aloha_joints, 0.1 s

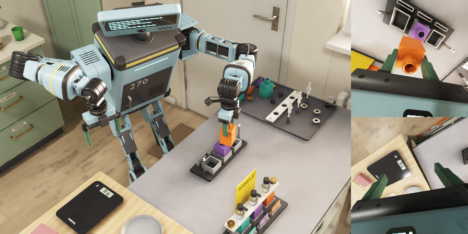R joints 9 125 25 116 122 -81 35, 403 -362 324, 0 0 -100, 0 100 0, 110. L joints 114 24 -82 83 -91 97 -92, 559 114 214, 0 -1 -100, -50 87 -1, 51. Torso joints 427. Base. Camera 1574 -738 1362, -67 40 -63, 55 83 -6
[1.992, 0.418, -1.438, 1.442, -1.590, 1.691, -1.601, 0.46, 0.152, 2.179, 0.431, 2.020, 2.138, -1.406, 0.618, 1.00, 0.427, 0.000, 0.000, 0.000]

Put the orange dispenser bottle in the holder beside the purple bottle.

[1.977, 0.322, -1.448, 1.430, -1.600, 1.680, -1.657, 0.37, 0.152, 2.179, 0.431, 2.019, 2.138, -1.406, 0.618, 1.00, 0.427, 0.000, 0.000, 0.000]
